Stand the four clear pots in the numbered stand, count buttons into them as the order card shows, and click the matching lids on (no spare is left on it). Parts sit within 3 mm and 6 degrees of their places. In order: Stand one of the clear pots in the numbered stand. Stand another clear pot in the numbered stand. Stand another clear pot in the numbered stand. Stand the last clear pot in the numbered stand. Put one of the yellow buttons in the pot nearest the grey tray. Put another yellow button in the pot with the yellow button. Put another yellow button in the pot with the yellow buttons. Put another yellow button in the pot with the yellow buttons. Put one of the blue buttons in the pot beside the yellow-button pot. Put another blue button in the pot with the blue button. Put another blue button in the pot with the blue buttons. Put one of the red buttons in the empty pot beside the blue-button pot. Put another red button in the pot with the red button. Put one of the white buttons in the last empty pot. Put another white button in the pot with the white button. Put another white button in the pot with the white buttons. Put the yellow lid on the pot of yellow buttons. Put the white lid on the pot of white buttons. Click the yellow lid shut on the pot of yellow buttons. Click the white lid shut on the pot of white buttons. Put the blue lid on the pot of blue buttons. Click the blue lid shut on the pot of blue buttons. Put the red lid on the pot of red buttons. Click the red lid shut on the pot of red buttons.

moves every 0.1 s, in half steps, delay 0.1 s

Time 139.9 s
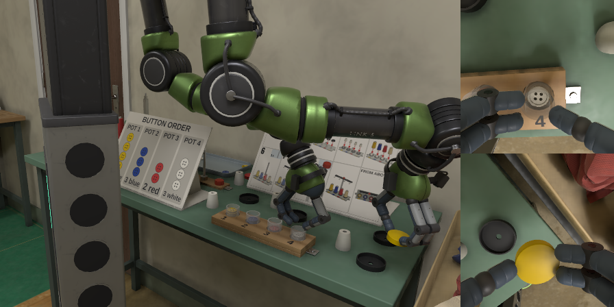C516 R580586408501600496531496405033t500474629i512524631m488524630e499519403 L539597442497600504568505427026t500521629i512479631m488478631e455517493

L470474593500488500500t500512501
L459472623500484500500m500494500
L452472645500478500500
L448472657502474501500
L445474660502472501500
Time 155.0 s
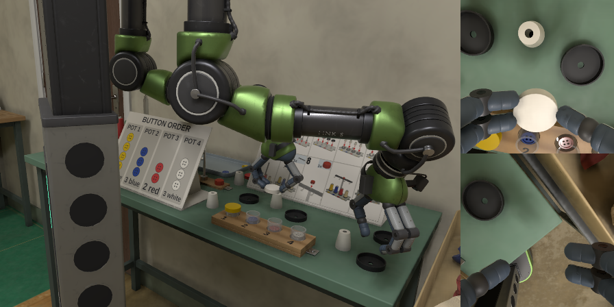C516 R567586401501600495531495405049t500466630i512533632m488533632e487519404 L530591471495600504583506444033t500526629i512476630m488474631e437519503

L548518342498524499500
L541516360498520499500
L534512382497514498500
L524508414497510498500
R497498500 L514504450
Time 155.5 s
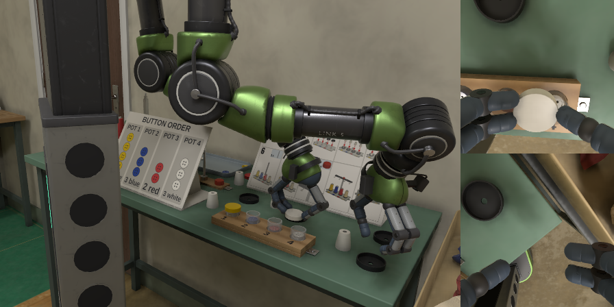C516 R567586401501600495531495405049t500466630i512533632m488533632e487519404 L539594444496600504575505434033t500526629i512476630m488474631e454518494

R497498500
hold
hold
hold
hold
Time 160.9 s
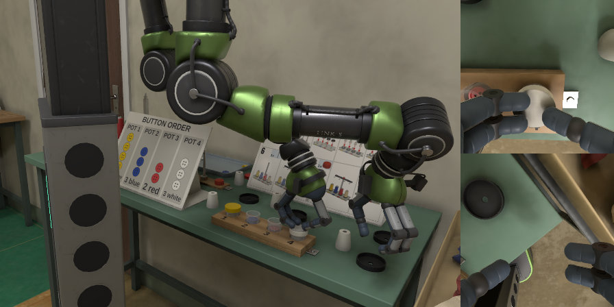C516 R566586401501600496531495405049t500466630i512533632m488533632e487519404 L540599441498600503574504433009t500512625i512486628m488486628e457517492

L491482505t500501502i500500501m500501501
L492462504t500506504i500495502m500496502
L496450502t500514504i500487502m500487502
L497458500t500520503i500482502m500482502
Li500484502m500484502
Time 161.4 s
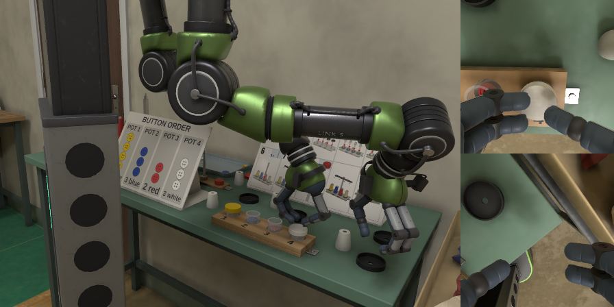C516 R566586402501600495531495405049t500466630i512533632m488533632e487519404 L539594441497600503574504433023t500520629i512480630m488480630e455518493

L497490500t500510501i500490501
Lm500496500
hold
hold
L486500527500504500500
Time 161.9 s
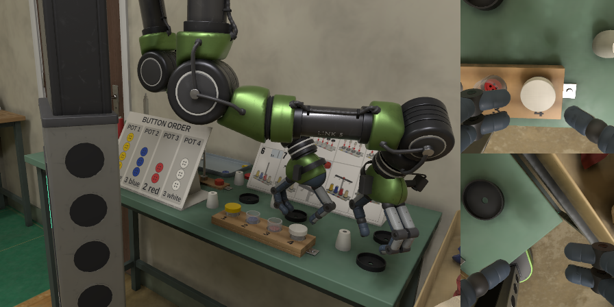C516 R566586402501600495531495405049t500466630i512533632m488533632e487519404 L539592441497600503574505433048t500533630i512468631m488468631e455518493

R497498500 L474500559502508501500
L458504602502514501500
L449502630502522501500
L438504650502528504500
L434504659502532504500
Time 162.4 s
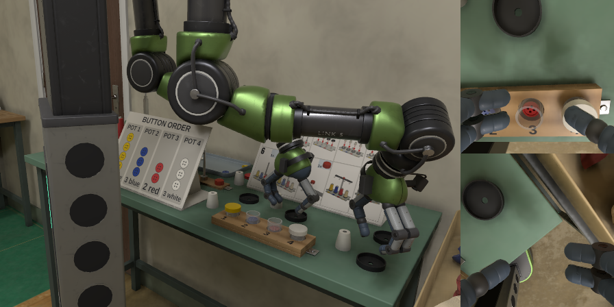C516 R566585402501600496531495405049t500466630i512533632m488533632e487519404 L532593461496600504566506425049t500534630i512468631m488468631e443519501

L431504662503534502500
L431504662503534502500
L430504661504534501500
L427504661504532501500
L427504661506532502500
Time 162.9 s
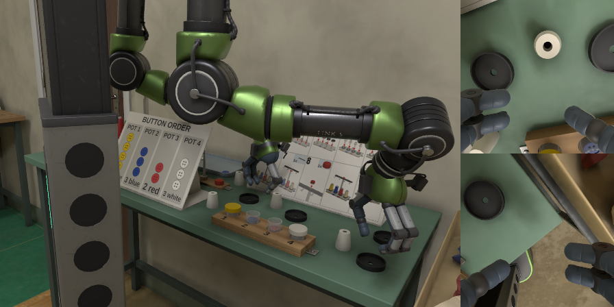C516 R566585402501600496531495405049t500466630i512533632m488533632e487519404 L518594495496600507547508412049t500534630i512468631m488468631e428518500

L426504663506532502500
L426504663506532502500
L426504663506534502500
L427504664506534505500
L427504664506534505500
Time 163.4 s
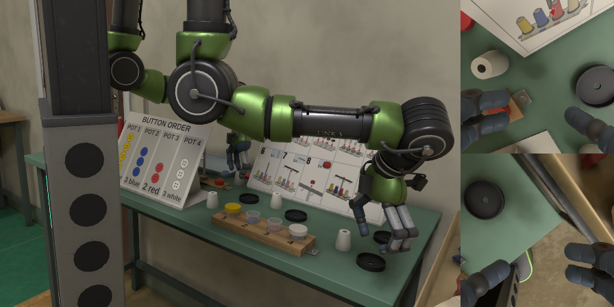C516 R566585402501600496531495405049t500466630i512533632m488533632e487519404 L504595528498599510525510404049t500534630i512468631m488468631e429518494

L429504665508532503500
L428506667508532503500
L425506664509534505500
L419506662509536505500
L408504657509538505500
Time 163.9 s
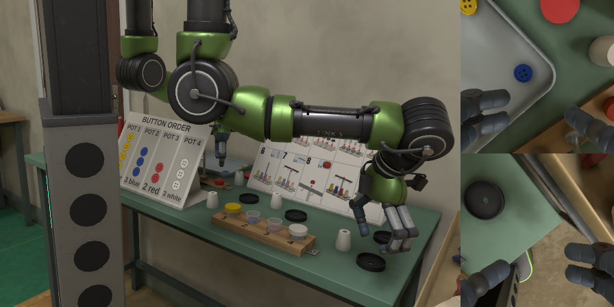C516 R566585402501600495531495405049t500466630i512533632m488533632e487519404 L489596561501599515502515401049t500534630i512468631m488468631e441519501

L397504651508540503500
L386502642506542502500
L377500635503546502500
L367498627499550504500
L361494620494552508500
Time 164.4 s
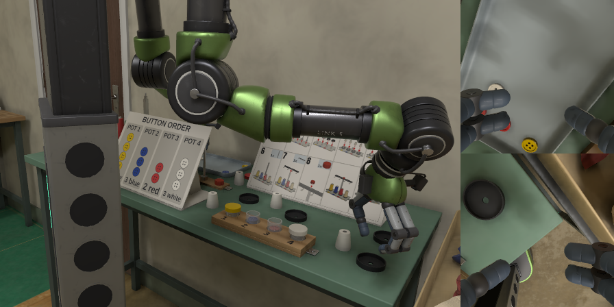C516 R566585402501600495531495405049t500466630i512533632m488533632e487519404 L467597590506599516472517406049t500534630i512468631m488468631e445518517

L359492608487552510500
L365490598486548512500
L383490581486540512500
L404492564489532511500
L438494540
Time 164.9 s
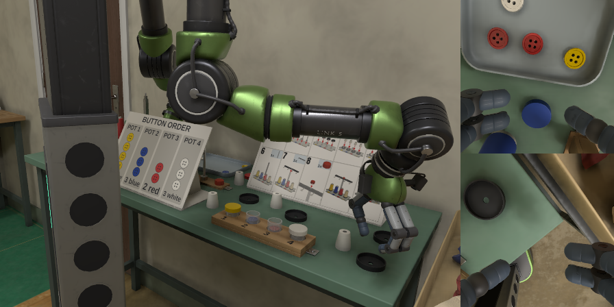C516 R566585402501600495531495405049t500466630i512533632m488533632e487519404 L442596608505600505443507418049t500534630i512468631m488468631e444511538

L466494521
L487496507
hold
hold
hold
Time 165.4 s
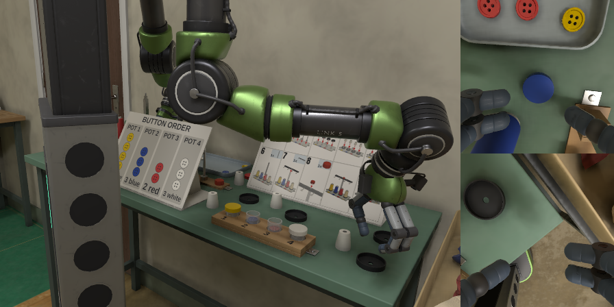C516 R566585402501600495531495405049t500466630i512533632m488533632e487519404 L438596611502600504440504420049t500534630i512468631m488468631e443510542

hold
hold
L501498496
hold
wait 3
L498518499
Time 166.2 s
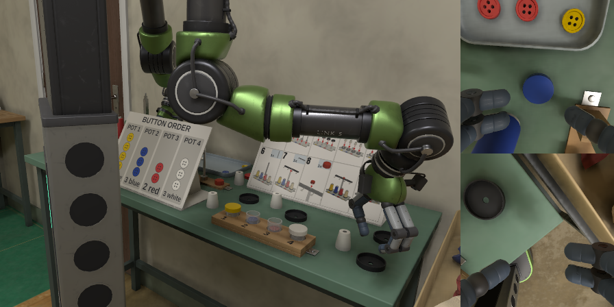C516 R566585402501600495531495405049t500466630i512533632m488533632e487519404 L438596611502600504440504420049t500534630i512468631m488468631e443510542

L497540500
L497558500
L497562500
L498554499500502500500
L498540499t500496499i500504499m500504499
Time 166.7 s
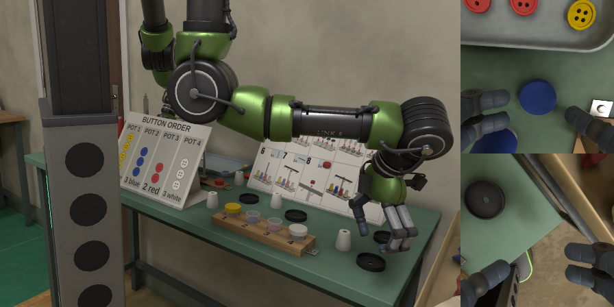C516 R566585402501600495531495405049t500466630i512533632m488533632e487519404 L438605611502600503440504420049t500534630i512468631m488468631e443506549

L500524497t500495499i500505499m500505499
L500512497
L500506497501500498500t500495500i500505500m500505500
Li500505500m500505501
Lt500496501i500505500
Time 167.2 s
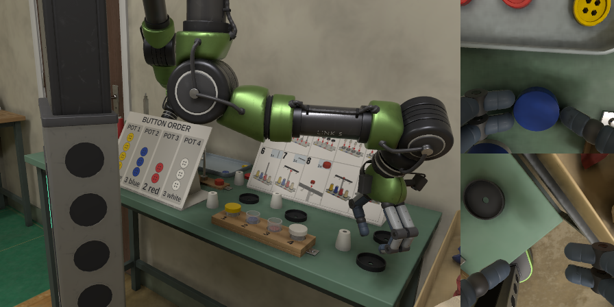C516 R566585402501600495531495405049t500466630i512533632m488533632e487519404 L438609611502600503439504421038t500528629i512473631m488473630e443504552

Lt500501501i500501500m500501500
Lt500498500i500501499m500501499
L500504500t500496498i500502498m500502498
L501500498t500494498i500504498m500503498
L501494498
L500486497m500504499
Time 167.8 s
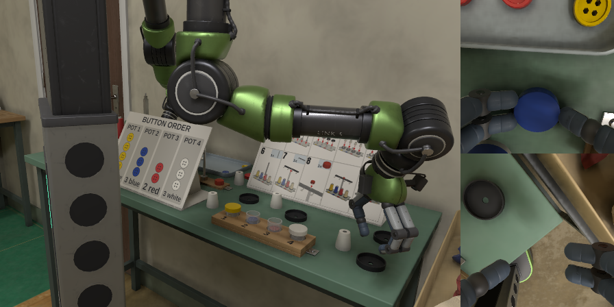C516 R566585402501600495531495405049t500466630i512533632m488533632e487519404 L438609611503600503439504421034t500527628i512475630m488475630e444504552

L501478496
L514462488503496500500
L534450476504494498500
L566444455509488495500
L593448433513480493500
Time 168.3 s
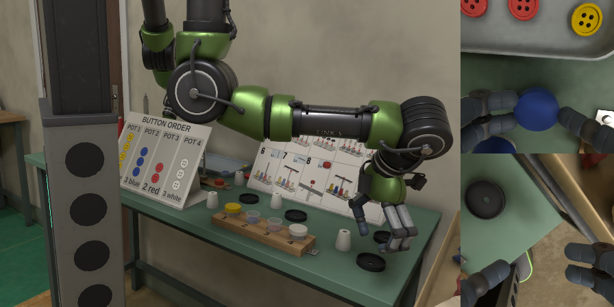C516 R566585402501600495531495405049t500466630i512533632m488533632e487519404 L441603610503600505441506420034t500526628i512475630m488475630e444510541

L614464409515474491500
L625480395516470492500
L628492385513470493500
L628498379512468494500
L625498377507468495500
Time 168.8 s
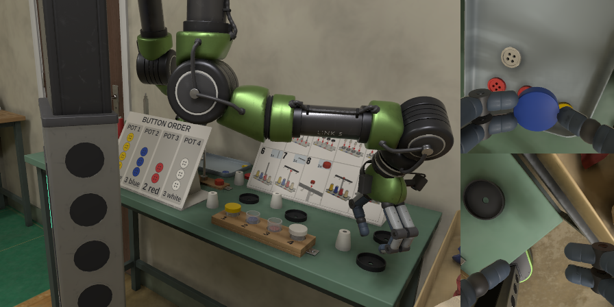C516 R566585402501600495531495405049t500466630i512533632m488533632e487519404 L465597591505599516457517411034t500526628i512475630m488475630e446518516

L621498371502468497500
L615496366496468499500
L604496361493470499500
L587494350490472500500
L571494342490476500500
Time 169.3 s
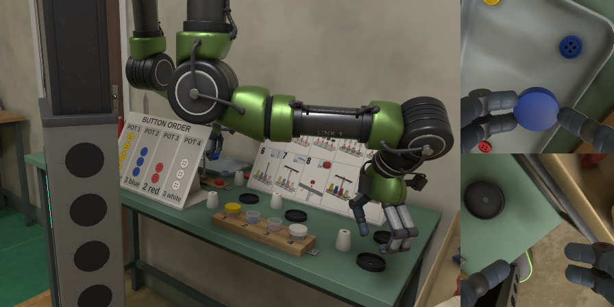C516 R566585402501600495531495405049t500466630i512533632m488533632e487519404 L489597565501598518478518404034t500526628i512475630m488475630e442519503

L557492334488480499500
L545492329490484497500
L536494328491486498500
L533496328491486498500
L532496329491484498500
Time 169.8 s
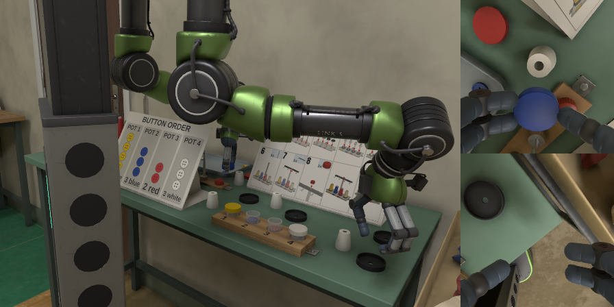C516 R566585402501600495531495405049t500466630i512533632m488533632e487519404 L500595532499599513490513401034t500526628i512475630m488475630e431518495

L533496328492484497500
L533496328492484497500
L533498328492484497500
L533498328491484498500
L532496327490484497500
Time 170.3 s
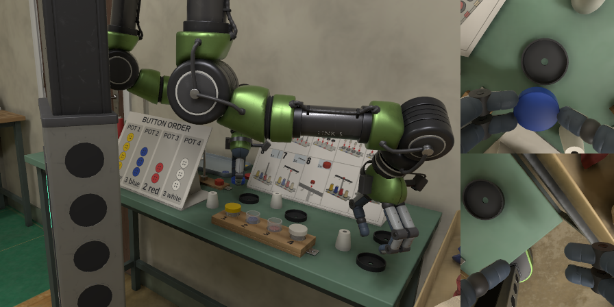C516 R566585402501600495531495405049t500466630i512533632m488533632e487519404 L507595497498599510501510401034t500526628i512475630m488475630e425518500

L530496333491484495500
L525496342492486497500
L519498365494488498500
L515500390494490498500
L510500429
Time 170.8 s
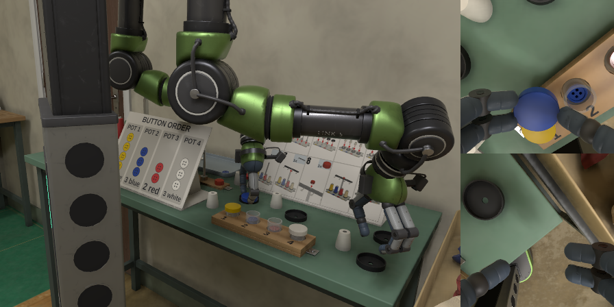C516 R566585402501600495531495405049t500466630i512533632m488533632e487519404 L513594466499600507511507401034t500526628i512475630m488475630e432518504

hold
hold
hold
hold
hold
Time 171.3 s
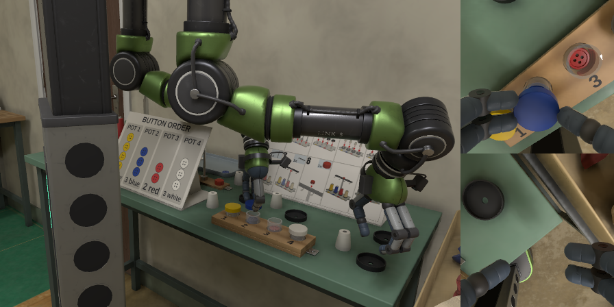C516 R566585402501600495531495405049t500466630i512533632m488533632e487519404 L514594460499600505513505401034t500526628i512475630m488475630e434519504

hold
hold
L497500500
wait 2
L496510502
L498520503
L498524503
L499522502
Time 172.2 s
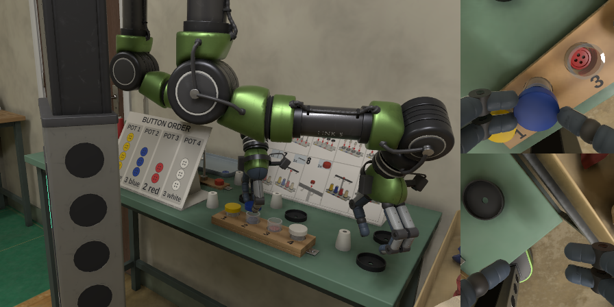C516 R566585402501600495531495405049t500466630i512533632m488533632e487519404 L514596460499600505513505401034t500526628i512475630m488475630e434519504

L499518502
L499514502
L497512500
L498508499t500497499i500503500
L498506499t500499500i500501500m500501500
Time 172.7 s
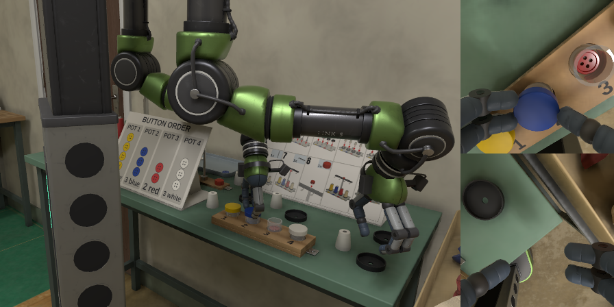C516 R566585402501600495531495405049t500466630i512533632m488533632e487519404 L514600460499600505513505401034t500526628i512475630m488475630e435519504

Lt500501500i500499500m500499500
Lt500502500i500498500m500498500
Lt500503500i500497500m500497500
L497500500
Li500498500m500497500
Li500498500
Lt500501501
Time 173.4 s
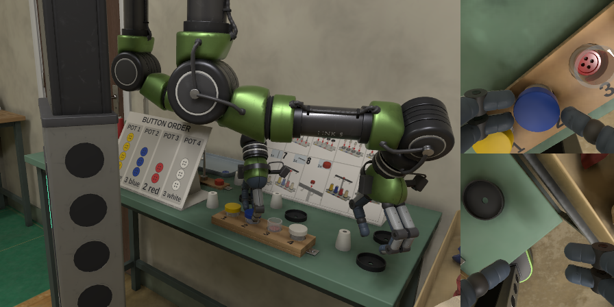C516 R566585402501600495531495405049t500466630i512533632m488533632e487519404 L514601460499600505513505401043t500531629i512470631m488470631e435519504

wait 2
L499484502
L498470503t500496500i500504500m500504500
L498468503t500488500i500512500m500512500
L496478502t500488500i500512500m500512500
Lt500499500i500501500m500501500
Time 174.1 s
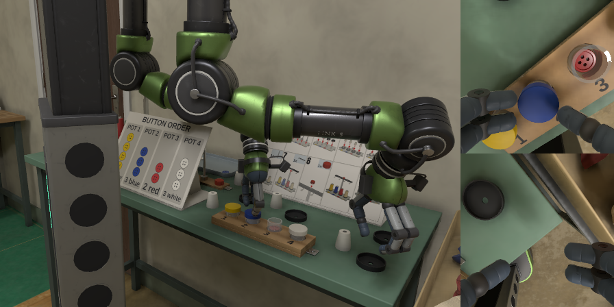C516 R566585402501600495531495405049t500466630i512533632m488533632e487519404 L514596460500600505513505401026t500522630i512479631m488479631e434519504

L497498500t500497499i500503499m500502499
L497502500t500499500i500501500m500501500
L497506500t500495499i500504499m500504499
L497508500t500495498i500504499m500504499
L499510502t500497500i500503500m500503500
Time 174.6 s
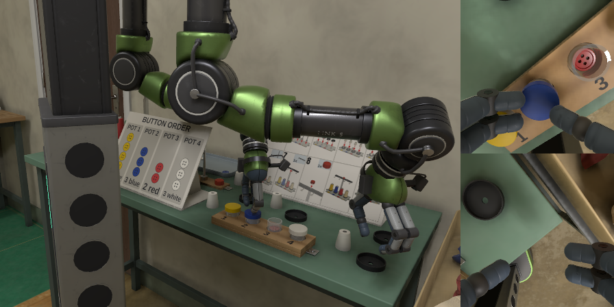C516 R566585402501600495531495405049t500466630i512533632m488533632e487519404 L514597460499600505513505401019t500518629i512482630m488482630e434519504

L499512502t500499500i500501500m500501500
L499518502t500498500i500502500m500502500
L497520500t500500501i500500501m500500501
L497524500t500499500i500502500m500501500
L496524502t500498500i500503499m500503499
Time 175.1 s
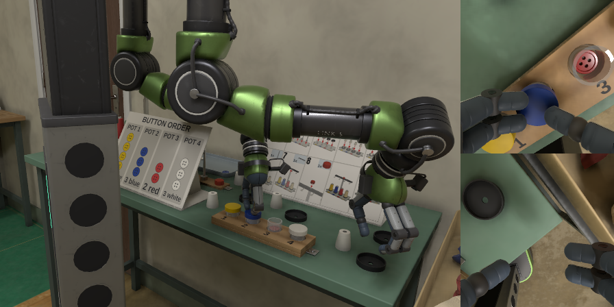C516 R566585401501600496531495405049t500466630i512533632m488533632e487519404 L514599460500600504513504401014t500515627i512484630m488483630e434519504

Lt500498500
hold
L495516503
L495500503i500501501
L495482503t500502503i500500501
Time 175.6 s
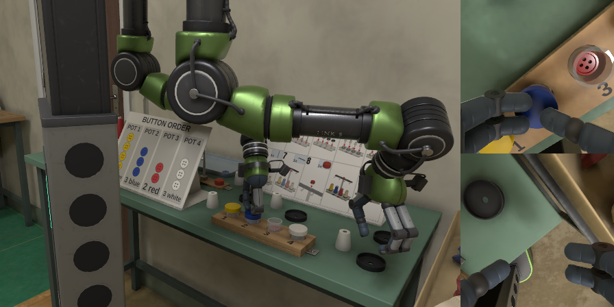C516 R566586402501600495531495405049t500466630i512533632m488533632e487519404 L514600460500600505513505401007t500511624i512487628m488487628e435519504

L495464503t500507504i500495502m500495502
L496450502t500515505i500487503m500487503
L497458500t500520503i500482502m500482502
Lt500516502i500485502
hold
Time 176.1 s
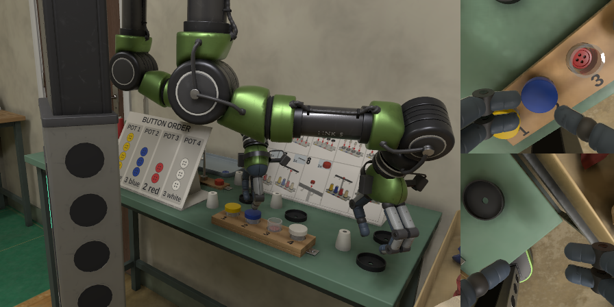C516 R566585402501600495531495405049t500466630i512533632m488533632e487519404 L514593461500600505513505401041t500530630i512472631m488471631e433519504

Lm500496500
Li500498500
hold
L496496515500494500500t500499500m500501500
L492490539500484500500t500497499i500502499m500503499
L487484571499466502500t500499500i500501500m500501500
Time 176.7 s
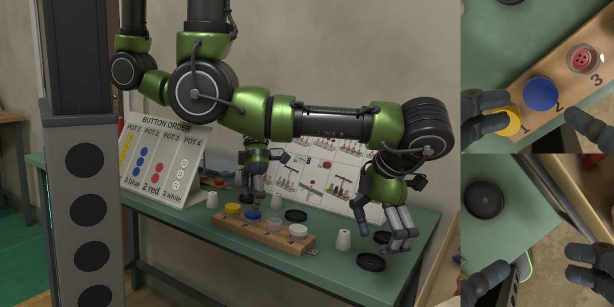C516 R566585402501600495531495405049t500466630i512533632m488533632e487519404 L514592463499600505516505401047t500532630i512468631m488469631e431518505

L484480602499450502500t500496498i500503498m500503499
L482476620499436502500t500499500i500501500m500501500
L480472629500428503500
L479470634500424503500
L479470634500422503500t500501500
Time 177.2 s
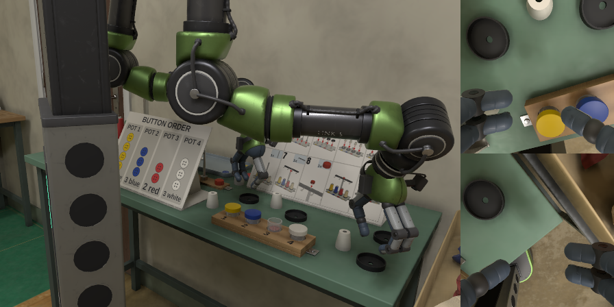C516 R566585402501600495531495405049t500466630i512533632m488533632e487519404 L511587486496600502555504417043t500530629i512470631m488470630e419516502

L478472632502422501500
L478472632502422501500
L478472632502422501500
L478470632500422503500
L478470632499422502500
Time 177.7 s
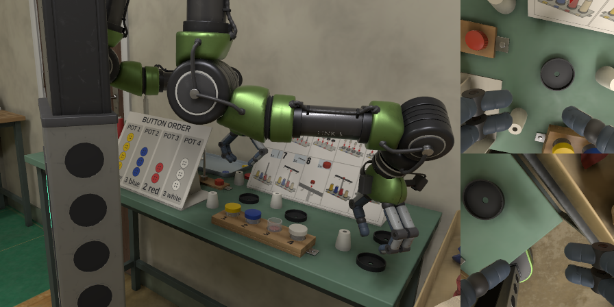C516 R566585402501600495531495405049t500466630i512533632m488533632e487519404 L506581515494600497593504463044t500531629i512470631m488470630e414514491

L476472634499422502500
L478480635500422500500
L480492636500422500500
L491512628500426500500
L510534614500434500500
